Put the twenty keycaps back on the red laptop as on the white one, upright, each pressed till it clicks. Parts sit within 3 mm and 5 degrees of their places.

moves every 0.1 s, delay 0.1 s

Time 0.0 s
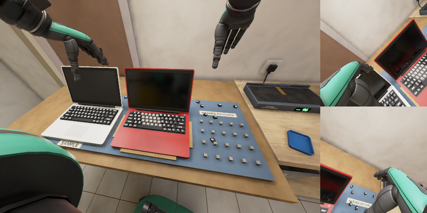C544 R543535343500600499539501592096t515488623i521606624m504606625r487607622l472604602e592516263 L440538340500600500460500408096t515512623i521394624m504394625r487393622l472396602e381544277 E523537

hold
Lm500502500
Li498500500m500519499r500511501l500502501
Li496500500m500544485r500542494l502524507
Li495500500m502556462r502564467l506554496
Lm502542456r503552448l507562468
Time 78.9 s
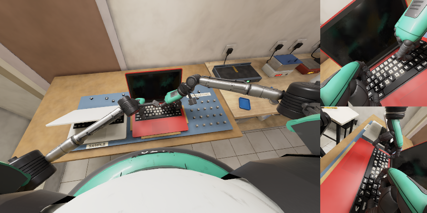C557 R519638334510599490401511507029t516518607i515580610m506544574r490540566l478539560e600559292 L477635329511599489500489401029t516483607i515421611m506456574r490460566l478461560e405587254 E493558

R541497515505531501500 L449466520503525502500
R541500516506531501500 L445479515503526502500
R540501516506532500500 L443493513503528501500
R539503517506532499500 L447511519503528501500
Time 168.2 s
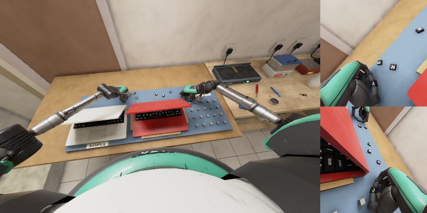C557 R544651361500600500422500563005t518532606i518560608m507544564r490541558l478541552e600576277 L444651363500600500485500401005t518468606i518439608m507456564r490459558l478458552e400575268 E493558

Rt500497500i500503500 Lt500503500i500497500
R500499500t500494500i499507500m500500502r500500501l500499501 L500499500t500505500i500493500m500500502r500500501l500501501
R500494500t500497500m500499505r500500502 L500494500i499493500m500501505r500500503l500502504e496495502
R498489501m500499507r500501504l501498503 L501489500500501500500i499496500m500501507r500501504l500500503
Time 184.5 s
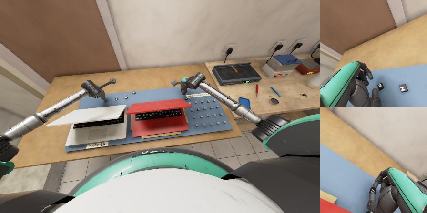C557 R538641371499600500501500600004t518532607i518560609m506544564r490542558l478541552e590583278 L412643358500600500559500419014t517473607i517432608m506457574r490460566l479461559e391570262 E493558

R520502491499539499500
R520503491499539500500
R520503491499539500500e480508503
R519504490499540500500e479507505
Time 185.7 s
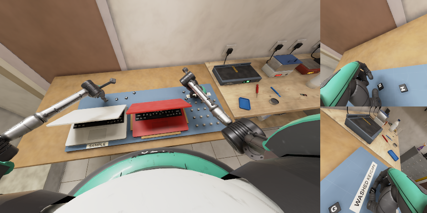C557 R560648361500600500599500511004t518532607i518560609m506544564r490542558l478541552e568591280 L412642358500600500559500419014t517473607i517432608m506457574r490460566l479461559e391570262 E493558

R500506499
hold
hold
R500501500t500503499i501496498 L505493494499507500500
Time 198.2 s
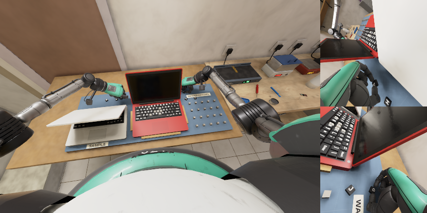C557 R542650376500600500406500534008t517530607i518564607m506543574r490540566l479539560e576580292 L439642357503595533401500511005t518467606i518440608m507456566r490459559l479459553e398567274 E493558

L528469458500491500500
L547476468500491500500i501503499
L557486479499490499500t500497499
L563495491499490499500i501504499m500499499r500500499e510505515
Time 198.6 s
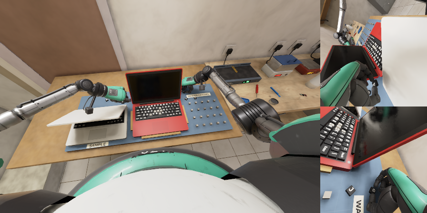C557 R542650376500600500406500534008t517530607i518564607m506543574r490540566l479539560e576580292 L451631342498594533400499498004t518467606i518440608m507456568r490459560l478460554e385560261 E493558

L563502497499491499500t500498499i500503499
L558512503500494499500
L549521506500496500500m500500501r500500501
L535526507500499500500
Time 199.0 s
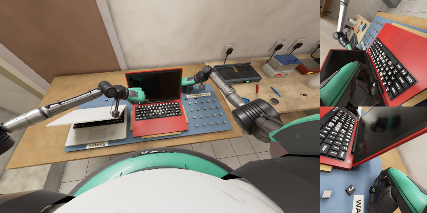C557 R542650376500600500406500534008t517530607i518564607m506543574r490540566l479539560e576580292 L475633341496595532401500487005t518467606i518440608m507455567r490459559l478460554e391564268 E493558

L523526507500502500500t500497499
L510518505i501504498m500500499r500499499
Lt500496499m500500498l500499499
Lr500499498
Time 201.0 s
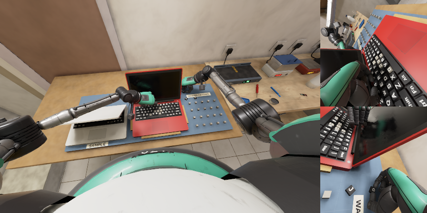C557 R542650376500600500406500534004t517533607i518561609m506543574r490540566l479539560e576580292 L485644345495595532401500486006t517469607i518439607m507456568r490459560l479460554e403572274 E493558

L499498499t500508501i499490500m500500502r500500502l500500502
Rt500504498i500496498m500500497r500500497 L497496499500500501500t499512500i498485500m500501504r500502503l500501503
Rm500500497r500500497l501500497 L493495499500500503500t498511501m500501505r500502503l500502503
R500499500m500500497 L489495498500500505500t499506499i499494500r500501503l500501503
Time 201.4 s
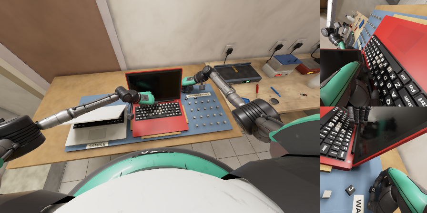C557 R542650376500600500406500534004t518533606i518560608m506543571r490540563l479539557e576580292 L484643344495595532401499486022t516479607i517427608m507456571r490460562l479460556e402572274 E493558

R500495500m500500497r500500497 L487496497499500506500m500500503
R501491499m500500497r500501497l500501498 L487497497499500506500r500500502
R505490494500499500500 L489499498499500506500r500500502l500500501
R510490487500498500500 L492500498499500505500
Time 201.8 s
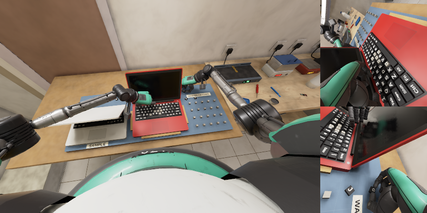C557 R542648375500600500406500533004t518533606i518560608m506543567r490540559l479540554e577580291 L478642343487594531401491486027t516482607i516424608m507457574r490461565l478461559e400570273 E493558

R515489481500497500500m500501498r500501499l500501499 L496501499r500499501
R518487476500497500500e529501478 L498504499
R518486473500497501500 L500508499
R516487471500496501500r499501499 L501512499
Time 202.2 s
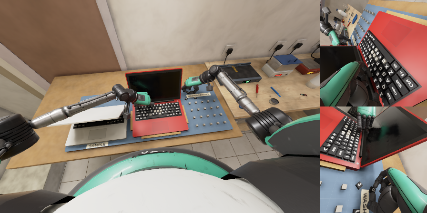C557 R548643368501600501405500530004t518533606i518560608m506544565r490541558l479541552e586581284 L477643343484594531402488486027t516482607i516424607m507457574r490460566l478461559e400570274 E493558

R510488469499495500500 L500515499
R502489469499495500500 L498519498
R493491470499495500500 L497518498i499496504
R485493472499495500500 L496514497i498494505
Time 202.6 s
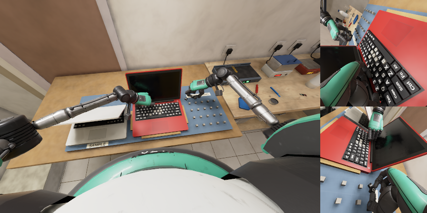C557 R551639357500600501403500524004t518533606i518560608m506544564r490542558l479541552e596581275 L478645344486594532401490486025t516482607i517428603m507457574r490460566l478461559e401571274 E493558

R479494475499494500500 L496501497i498493507l501500501
R475495478499494500500 L495487496i498492507
R472496481499494501500 L490477496498498502500i498492506
R470497484500495501500 L482470496498495500500i499497501
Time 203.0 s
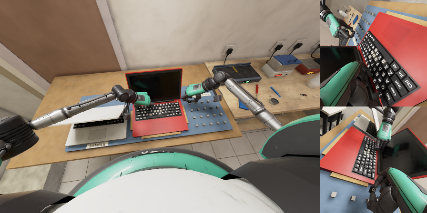C557 R543636345500600500401500516004t518533606i518560608m506544564r490542558l479541552e600581268 L476642342485594530402489486028t516482607i516422610m507457574r490460566l479461560e400570273 E493558

R468499486500495500500 L467468493496494498500i500502498e474478488
R467500489500495500500 L456468492495493497500i501504497
R466500492500494500500 L446476495494492496500
R466501494500495500500 L442487499493492496500
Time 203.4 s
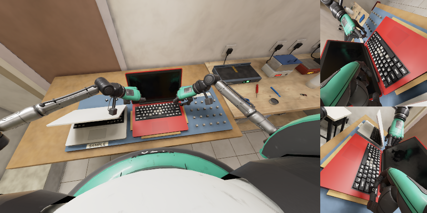C557 R530636340500600500400500509004t518533606i518560608m506544564r490542558l479541552e596583269 L462630340485596524403491478028t516482607i516423608m507457574r490460566l479461560e390562268 E493558

R465502495500495500500 L443501509492491495500
R466503495500495500500 L449511521492490494500
R466503495500495500500 L464520535493489494500
R467503495500495500500 L481524545493490494500
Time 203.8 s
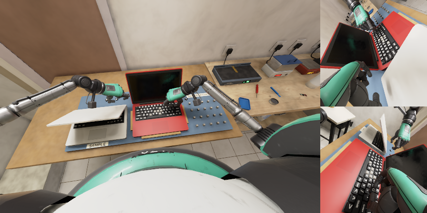C557 R516637337500600500400500501004t518533606i518560608m506544564r490542558l479541552e589586273 L441631345490599512406495466027t516482607i516423608m507457574r490460566l479461560e384558262 E493558

R467504495500495500500 L504525549494490495500
R467505496500495501500 L521524548496491495500
R469507496500495501500 L533521543497493497500
R471507495500495500500 L536518536498494498500
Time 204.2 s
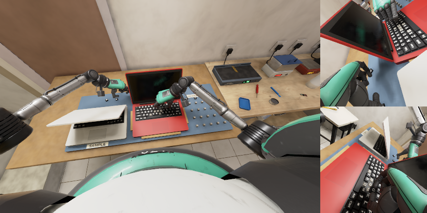C557 R504638336500600500400500495004t518533606i518560608m506544564r490542558l479541552e581589276 L442640361497600503410498456027t516482607i516423608m507457574r490460566l479461560e398565275 E493558

R477507496 L533513528499495498500
R482506497500498500500 L526510521500496499500
R490503498 L516505512
R496501499
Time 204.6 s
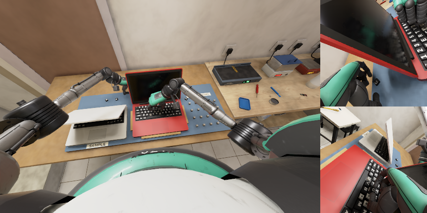C557 R493641334500600500401500490004t518533606i518560608m506544564r490542558l479541552e574590279 L455647373500600500414500449027t516482607i516423608m507457574r490460566l479461560e416568287 E493558

hold
L500499500
hold
R499502501 L501502501t501494500i501506500
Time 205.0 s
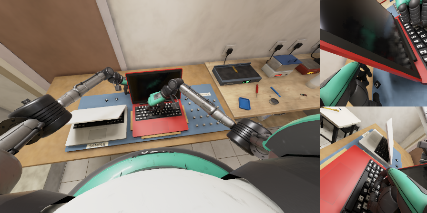C557 R493641334500600500401500490004t518533606i518560608m506544564r490542558l479541552e573590279 L456647374500600500414500449027t516482607i516423608m507457574r490460566l479461560e418568288 E493558

R497505502500499500500 L503507501500499499500t501489500i501511500
R496508503 L503510501500498499500t500498499i500502499m500500499l500500499
R497507502 L502510500t500502500i500501500m499500500
R499505500 L500506500t500499500i500504500
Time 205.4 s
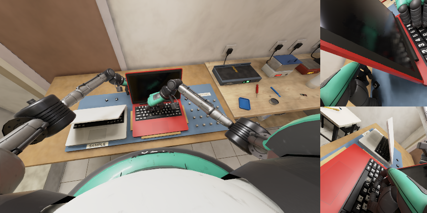C557 R492643335500600500401500489004t518533606i518560608m506544564r490542558l479541552e571590280 L457649374500600500415500448016t517475606i517431608m507457574r490460566l479461560e421569288 E493558

L501503500t500499501i500501500
Lt501498499i501505499m500500499r500500499l500499499
Lt501497500i500502500m501500500r499500500l500500501
Lt500499500i500502500l500500501
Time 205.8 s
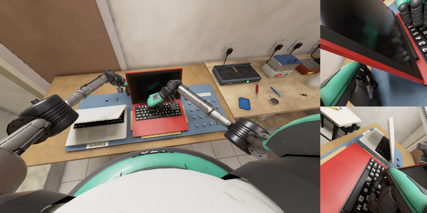C557 R492645335500600500401500489004t518533606i518560608m506544564r490542558l479541552e571590280 L457651374500600500415500447017t516476607i517432608m506457574r490460566l479461559e423569289 E493558

R500500500 Lt500497499i500503499m500500498r500500498l500500499
Rt500503499i501496499 Lt500497500i500504500m500500501r500500501l501500500
Rt500501500i500499500 Lt501496500i501505500r500500501l501500500
R500499500t500499500i500501500 Lt500496501i500504501r500500501l500500501
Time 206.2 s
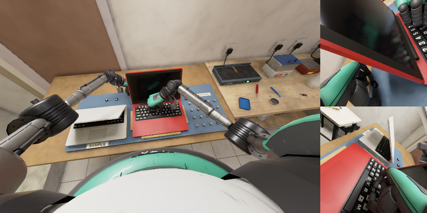C557 R492645335500600500401500489004t518533606i518560608m506544564r490542558l479541552e571590280 L457651374500600500415500447011t517472606i518436607m506457573r490460565l479461559e423569289 E493558

Rt500498500i500502500 Li500505500
Rt500497500i500503500 Lt500497500i500505500
R500499500t500494501i499507500m500499504r500499502l500499502 Lt500497500i500505500
Rt499489500i498511499m500500506r501497503l501498503 Lt500501499i500501499
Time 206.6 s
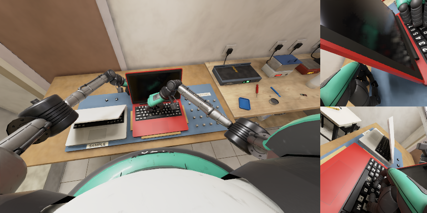C557 R492645335500600500401500489008t518530606i518563608m506544565r490542558l478541552e571590280 L457651374500600500415500447005t517469607i518441608m507457575r490460566l479461560e423569289 E493558

R501498500t498488500i498513499m500500506r500499506l500499505 Lt501498498i501502498m500500498r500500499l500500499
R503497500499500499500i499509500m500500506 Lt501497497i501503497m500500497r500500497l501500497
R507496500497500496500l500500503 Lt501496498m500500497
R511495501496500494500t500499500r500500502 Li500505498m500500497r500500497
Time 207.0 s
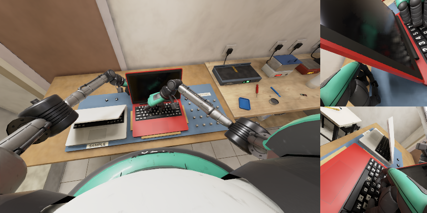C557 R493644335501600499401501489027t516518607i516576607m506544572r490541563l478540557e571590280 L457651374500600500415500447005t518469606i519441608m507457572r490460564l479461558e423569289 E493558

R513496501495500493500r500500502l501500501 Lm500500497r500500497l501500498
R513498501494501493500m500500501l501500501 Lm500500497l500500498
R511500501495501494500
R509501501497500496500r500500501l500500501 L500499500i501505498m500500497r500500497l500500498
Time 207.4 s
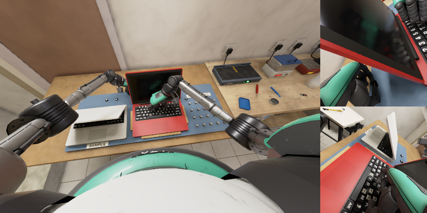C557 R498643335511599492401510489027t516517607i516576608m506544574r490541565l479539559e572588283 L457651374500600500415500447004t518468607i518441608m507457569r490460561l479461555e423569289 E493558

R505502499498500498500 L500495500
R502503500 L498491499e489495499
R500507500 L492489493500501500500t499498498m500499498r500499499l500499499
R500511500 L484489485500502500500
